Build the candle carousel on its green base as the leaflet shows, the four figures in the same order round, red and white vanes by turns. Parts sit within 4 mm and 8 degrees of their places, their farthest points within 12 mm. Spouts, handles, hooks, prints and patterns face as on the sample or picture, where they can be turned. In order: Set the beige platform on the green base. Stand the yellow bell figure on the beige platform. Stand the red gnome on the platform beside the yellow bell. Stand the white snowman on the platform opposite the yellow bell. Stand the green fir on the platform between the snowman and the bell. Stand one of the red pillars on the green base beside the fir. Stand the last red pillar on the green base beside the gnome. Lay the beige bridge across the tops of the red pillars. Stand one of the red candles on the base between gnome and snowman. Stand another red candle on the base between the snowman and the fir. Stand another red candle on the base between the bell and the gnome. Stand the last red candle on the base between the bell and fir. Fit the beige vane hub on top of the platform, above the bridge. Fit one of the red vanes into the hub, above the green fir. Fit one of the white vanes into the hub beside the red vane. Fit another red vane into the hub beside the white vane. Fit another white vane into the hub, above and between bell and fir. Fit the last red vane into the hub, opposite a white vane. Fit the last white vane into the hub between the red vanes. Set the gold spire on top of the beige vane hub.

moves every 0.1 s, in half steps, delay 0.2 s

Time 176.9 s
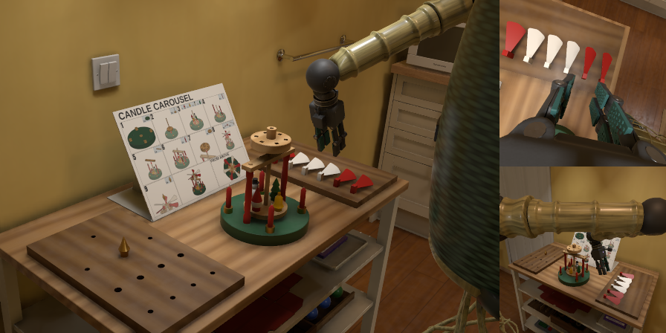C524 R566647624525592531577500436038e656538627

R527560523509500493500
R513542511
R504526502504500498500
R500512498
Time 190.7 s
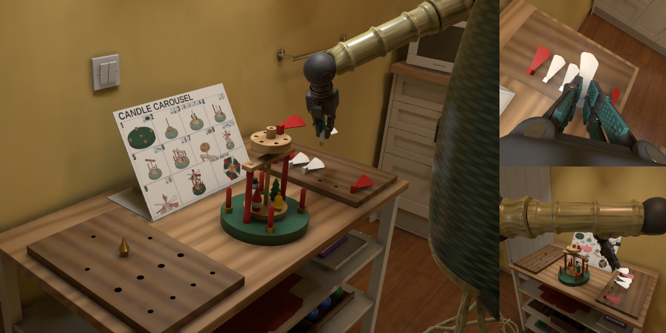C524 R561637640520587545591500459013e657536627

R421434460500470498500
R413454451500470500500
R410466443500470500500e420454506
R417472434500470500500e418458502
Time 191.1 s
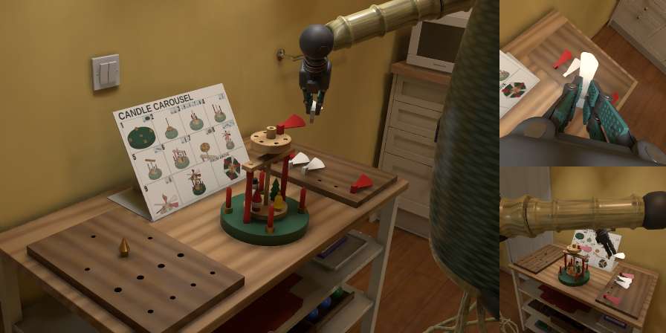C524 R549619634511586549598499479013e654530627

R424474425500470500500e424462500
R433472416500470500500
R438472408500470502500
R446474405500470502500
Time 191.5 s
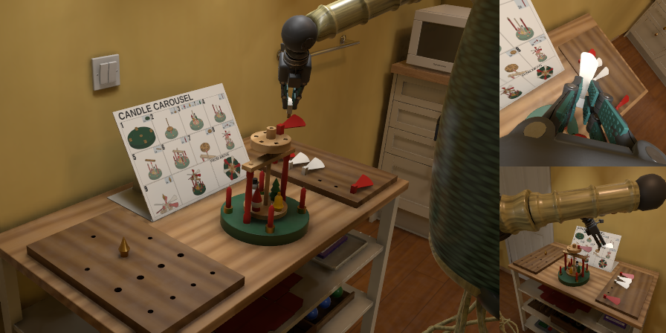C524 R530613621500586551600499502013e636520628

R454478404500472500500
R461490416500476500500e441478490
R469504433500480500500e447490491
R484516461498486500500e469500495
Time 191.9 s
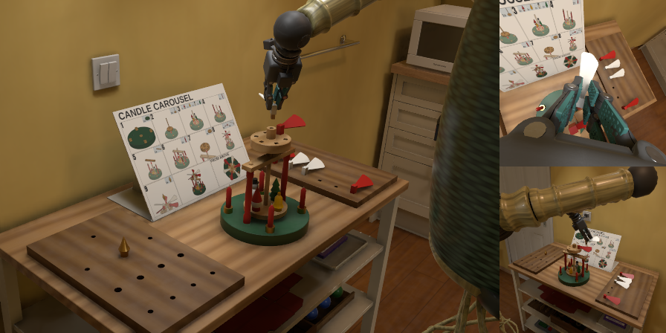C524 R518607600488585551597499524013e621512626

R495520486e490506501
R500516498500498500500
R500508500
R498504498500500500500
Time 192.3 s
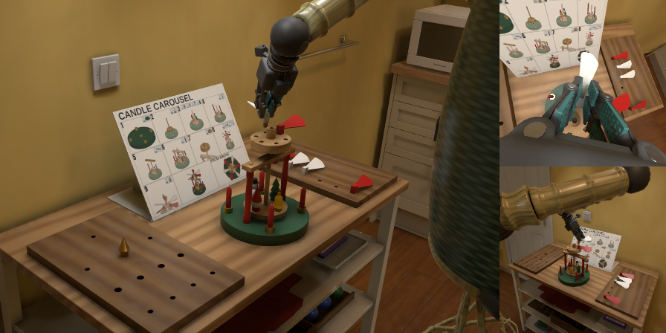C524 R514610591483586549594499534013e613511625

R500502500
R502500500
hold
hold
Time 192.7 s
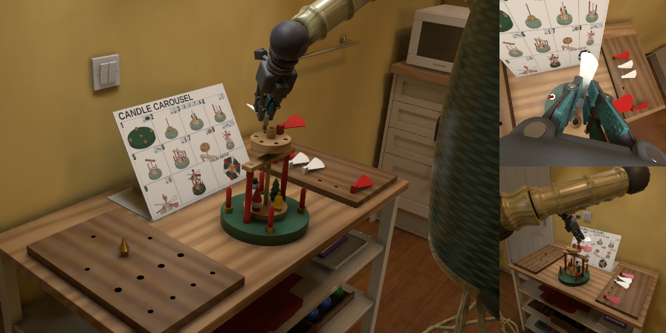C524 R513611591483586549594499534013e613511625

hold
R502502500500500498500
R502504502502502496500
R502506502
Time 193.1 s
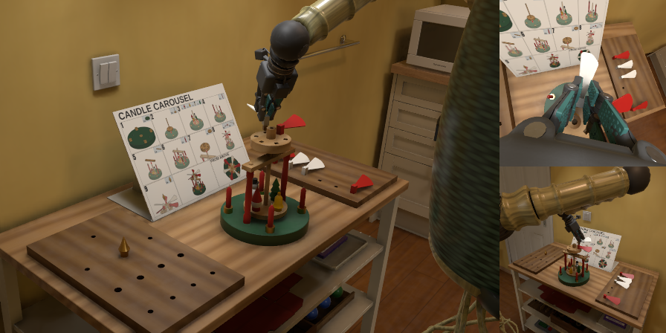C524 R514611591483586549594499534013e613512625

R500506500500500498500
R500506500
R500508500
R500508498
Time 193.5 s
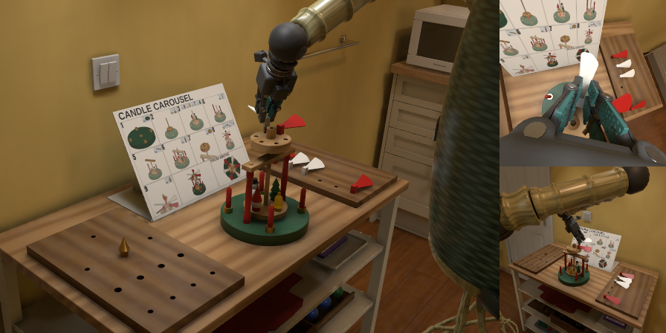C524 R514612592486586549594497533013e612511625

R500506498
hold
hold
R502510500494500501500
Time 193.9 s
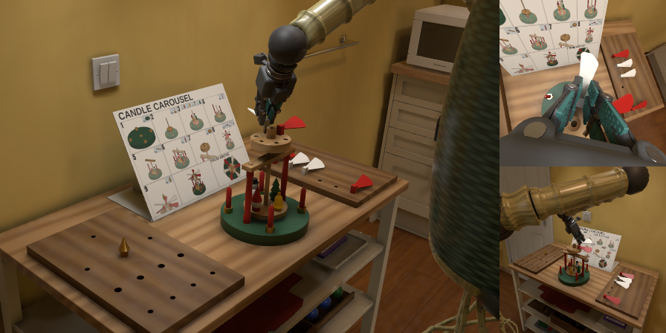C524 R514614592485586549594497534013e611512625

R500520502490500501500
R500524502
R502524500
R500520498
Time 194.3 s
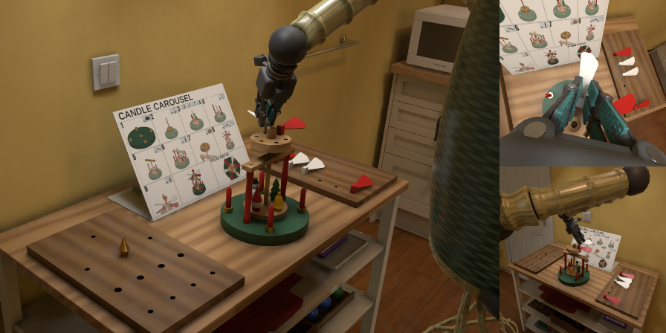C524 R514616592485587546594498534013e613513625

R502512498
R506502499504500502500
R508492499508500503500
R508492499506498501500
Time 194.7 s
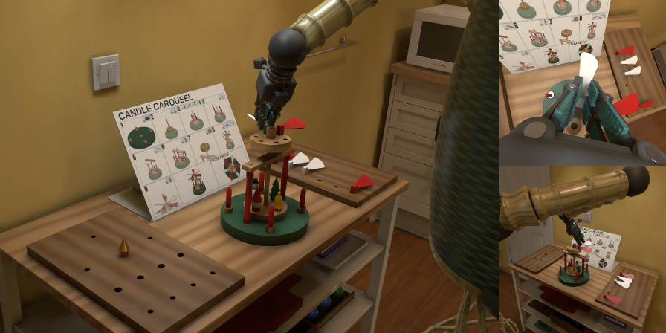C524 R514617592485588546594499534013e612514625

R506494499
R504496500
hold
hold
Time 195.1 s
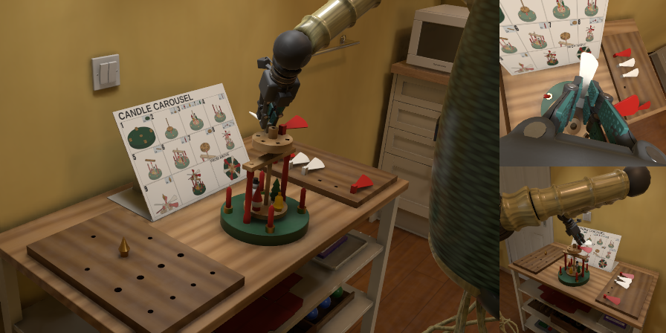C524 R516616592483586549594499534013e614514625

R500496498500498498510
R500496498500498500507
R502498498500500500500
hold
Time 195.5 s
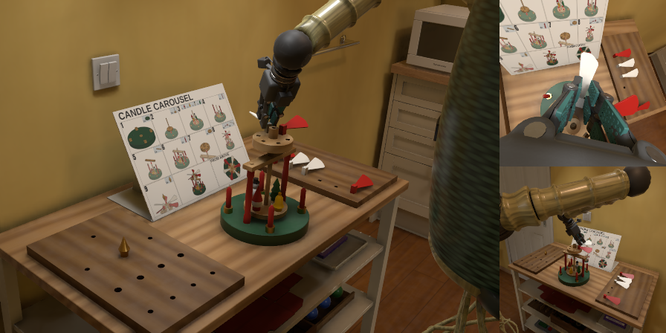C524 R516616592483586549594499535021e614513625

hold
hold
hold
R500482498e508502501
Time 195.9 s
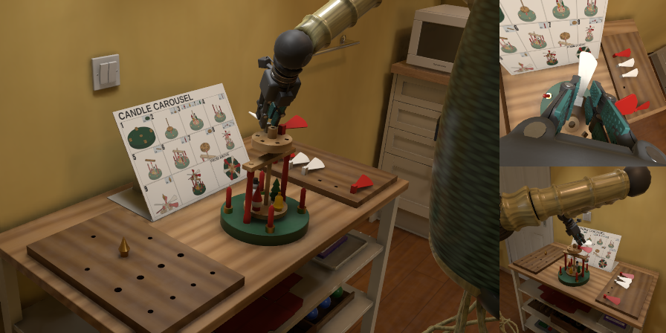C524 R516616592483586549594499535020e614513625

R504466500500502500500
R528456503500510500500
R557456504500520500500
R583480508500528500500
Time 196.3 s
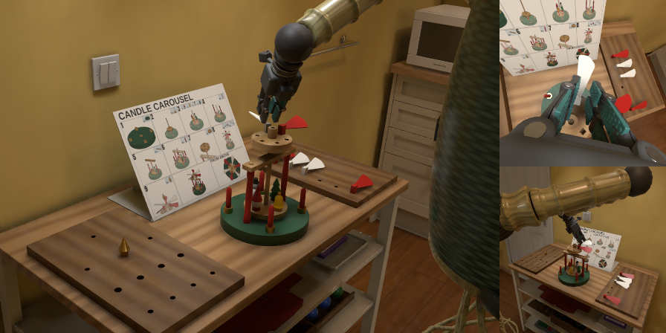C524 R517611592484586549594499533020e616513625

R598510510500530500500
R600530514500528500500e581548510
R598536518500528498500e583556508
R599538524500530498500
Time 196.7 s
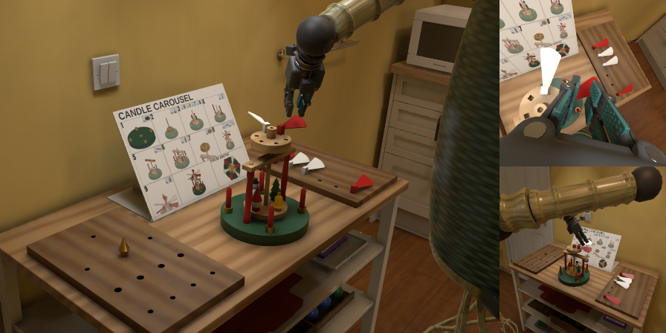C524 R535609594493586551599500514020e630516627

R596538530500530500500
R592538539500530500500
R589538549500528500500
R582538556500528500500
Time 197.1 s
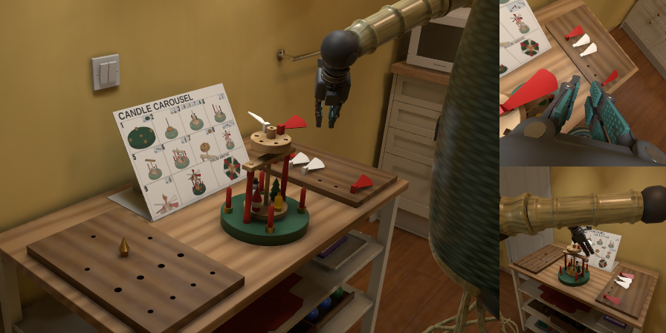C524 R556618600504586551600500493020e651529627

R576540559500528500500
R568550559502528500500
R560564554502530500500
R549578543500530498500
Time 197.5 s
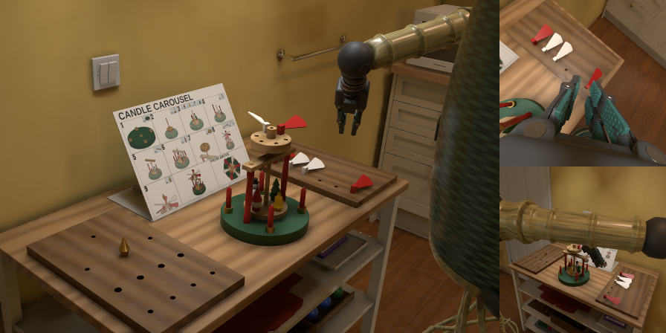C524 R574627613514587548596501472020e675546622

R538588534500528500500
R527596523502528500500
R518598514502526500500
R509586507500522500500
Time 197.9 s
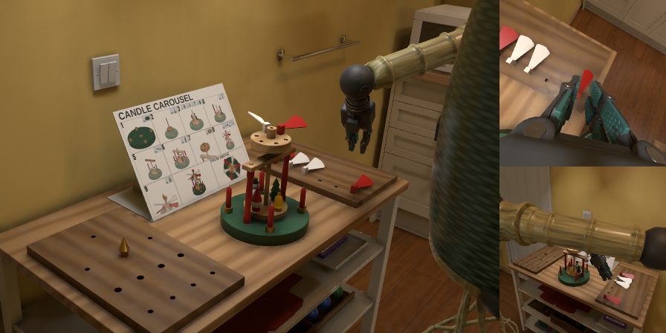C524 R585645622524587544587500451020e681551619

R504570502498520502500
R502546498498514502500
R502526498
R498512496
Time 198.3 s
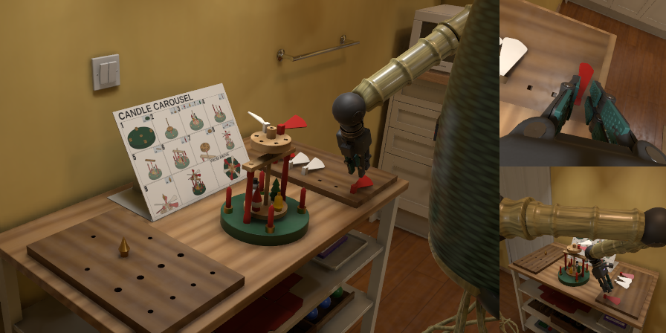C524 R587664624531586539578501437020e662542626

R498502498500500500500
hold
hold
hold
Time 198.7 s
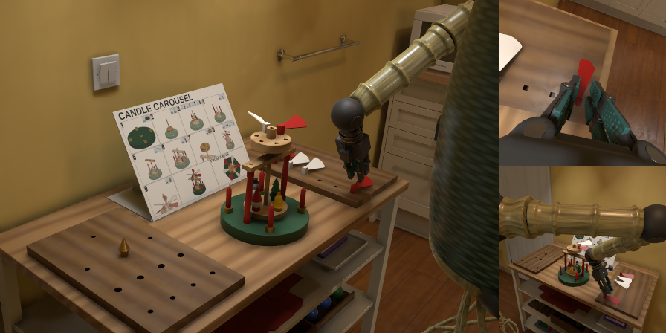C524 R587665623531587539577501437020e659541626

hold
R500508498500500500508
R502518498
R500526500
R500528500e472504505
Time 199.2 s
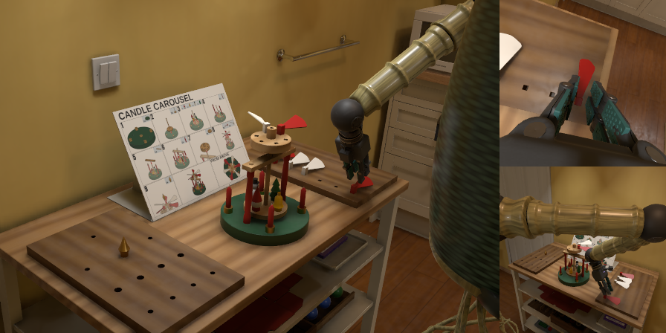C524 R587667623531587539577501437028e659541626

R500524498
R502516498
hold
hold
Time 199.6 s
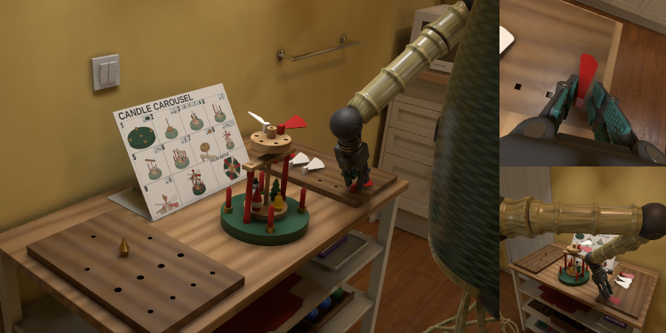C524 R587672623532587539577500437028e653541628

hold
R498500498500500500472
hold
hold
hold
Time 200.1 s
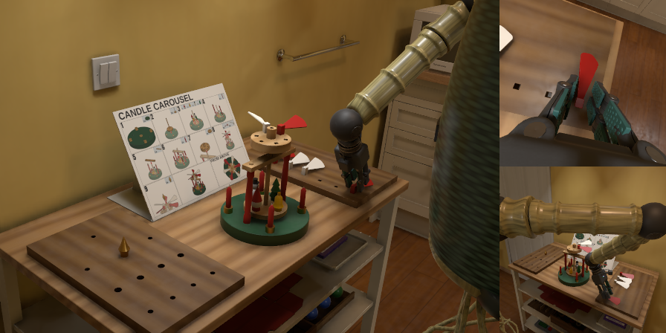C524 R587673623531587539577501437022e652541628

hold
hold
R500484500
R500468500
R500448498500494500500
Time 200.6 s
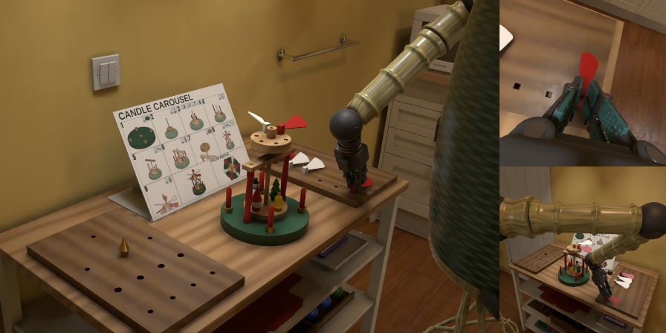C524 R587673623531587539577500437013e652541628

R500432498502484500500
R498422498502474500500
R492418497502466500500
R487418493502462498500e591552465
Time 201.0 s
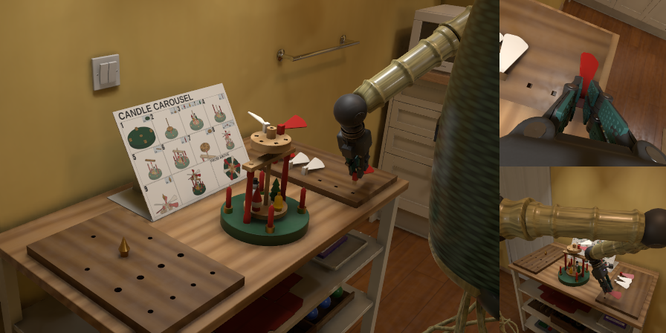C524 R586660623528587541582501443013e665543625

R485418491502460498500e575548464
R481420492502462498500
R477422488502462500500
R468424485502462500500
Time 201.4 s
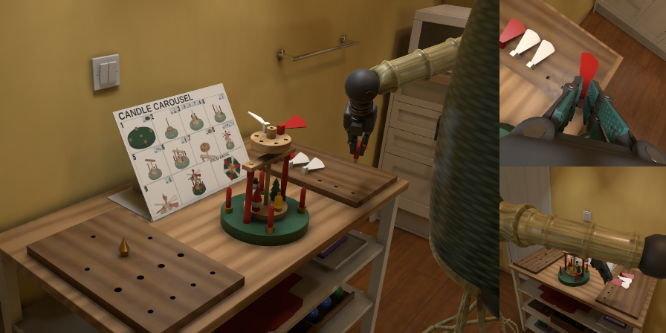C524 R583642622516587547595500468013e685554617

R464428480502462500500
R455434476502460498500
R449438475502460500500
R443444472500462500500
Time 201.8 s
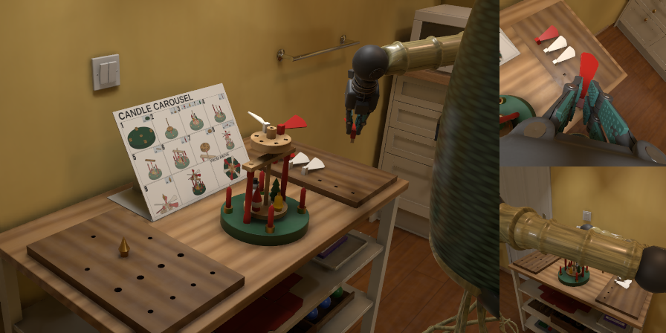C524 R577626619502586551600500496013e692559613

R440452468500462500500
R436460464500462500500
R432464465500462500500
R430468465500462500500
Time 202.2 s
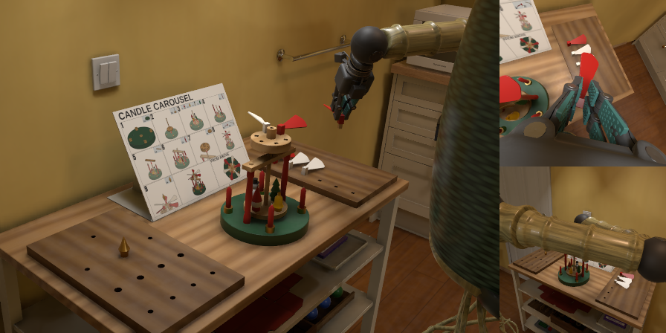C524 R564615612487586550597499526013e687555616

R430472463500462502500
R430472463500462502500
R428472461500462502500
R428472461500462500500
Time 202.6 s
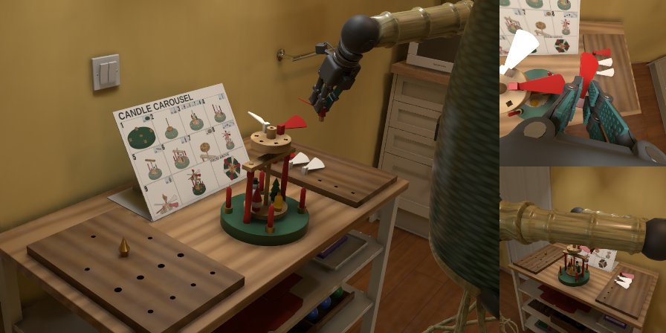C524 R549608605474586545586499552013e677546621

R430472463500462500500
R430474463500462502500
R430476461500462502500
R428482461500462502500
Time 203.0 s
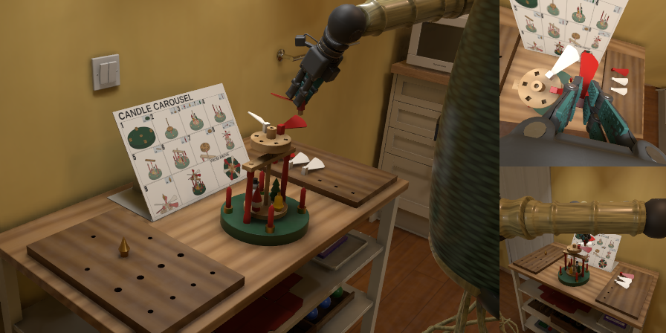C524 R533602597463586536567498574013e664535625

R428490461498462500500
R430508463498462500500
R436524464500464502500
R455538474500468502500
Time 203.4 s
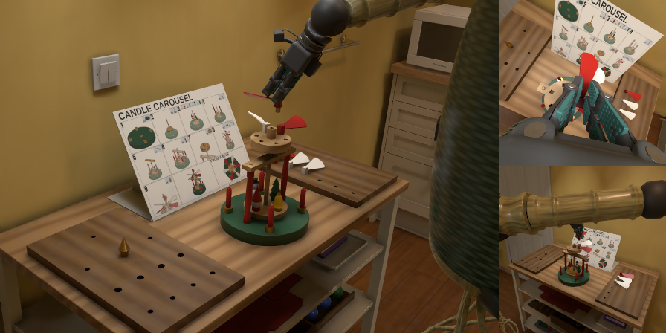C524 R517599588454585524544498590013e651525627

R476544486498474502500
R492538497498484502500
R500528498500492502500
R500518498500496500500
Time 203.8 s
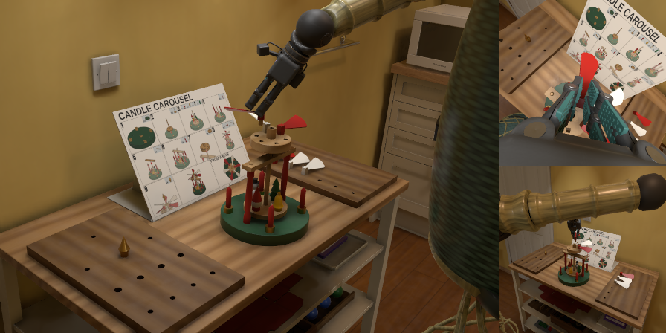C524 R509607584449585513523499597013e641521627

R498510498e500510502
hold
R502502502
hold
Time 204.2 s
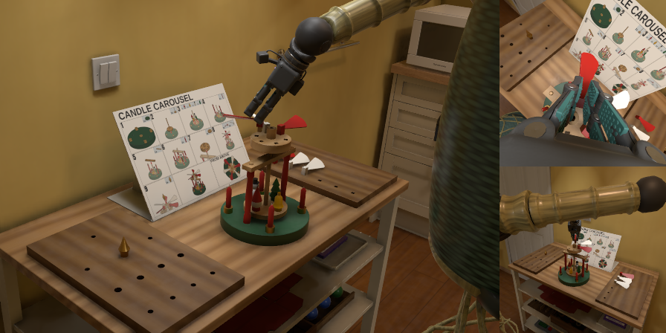C524 R509611583449585512520499598013e640523628

hold
hold
R496500496500502500500
R491502495
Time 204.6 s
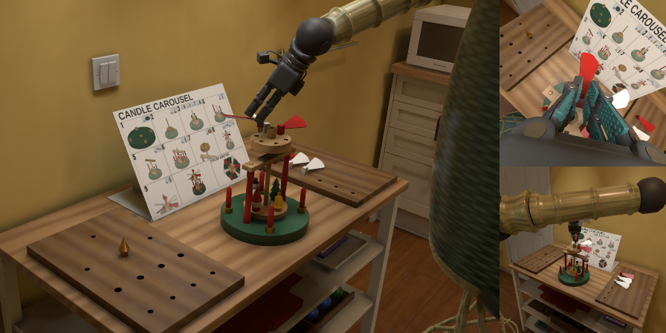C524 R509611584449585512520499598013e640523628

R492502497
hold
R498500498
hold
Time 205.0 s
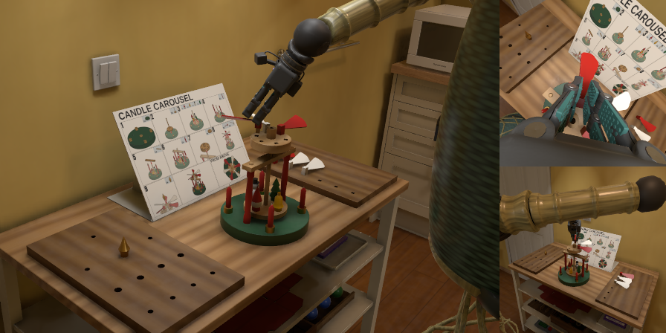C524 R507611583449585512521499598013e638523628

hold
R498504496
R498508496498500500500
R500510498
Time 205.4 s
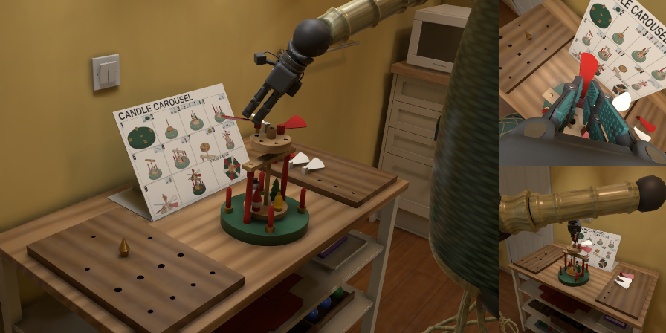C524 R507612583449585512521499598013e638523628

R500510500
R500508498
R500506498
hold
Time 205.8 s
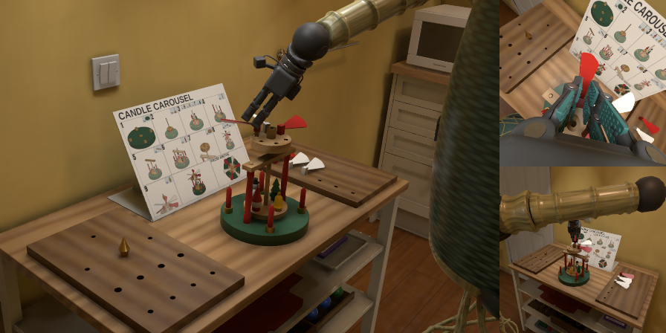C524 R507614583449585511521500598013e637523628

hold
R500512498500500496500
R498522498499500492500
R496524498499500492500
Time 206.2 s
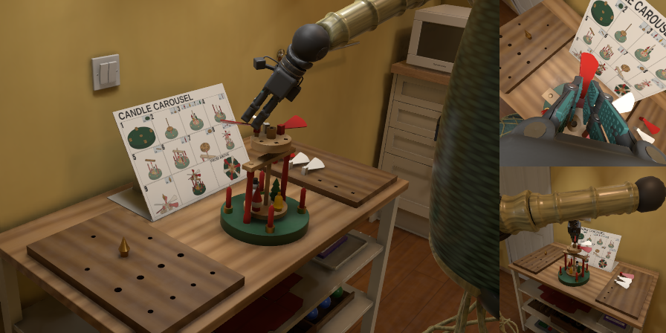C524 R507614583449585511521500598013e637523628

R500524500
R502520500
R504512500500498500500
R502502498500494504500
